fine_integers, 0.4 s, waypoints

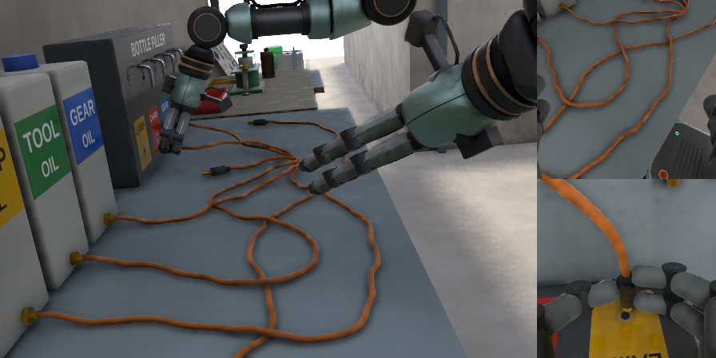R 588 -265 46, 41 1 -91, 11 99 7, 8, tips 0 -13 130, 12 11 131, -12 13 132. L 341 216 142, 37 -77 -53, -90 -44 0, 126, tips 0 75 145, 12 -74 147, -12 -74 147. Base. Camera 492 711 301, -8 -94 -32, -99 11 -10
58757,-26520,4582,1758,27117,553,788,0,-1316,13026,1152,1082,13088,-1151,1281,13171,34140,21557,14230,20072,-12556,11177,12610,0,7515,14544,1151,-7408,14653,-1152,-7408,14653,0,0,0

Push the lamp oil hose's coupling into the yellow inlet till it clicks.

60234,-26978,4508,1761,27115,556,0,0,683,11589,1151,-523,12066,-1152,-615,12042,34173,21497,14232,20074,-12554,11178,12610,0,7515,14544,1151,-7410,14652,-1152,-7410,14652,-10,-52,0
